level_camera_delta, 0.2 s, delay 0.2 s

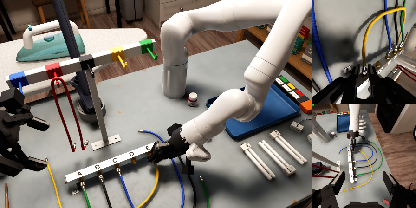R -226 436 302, 64 75 15, 22 1 -98, 85. L -3 726 453, -67 74 -2, -70 -64 -32, 21. Camera 779, 0 73 68, 100 1 0

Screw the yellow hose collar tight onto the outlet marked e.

R500500500500500500501 L496497498514500467500
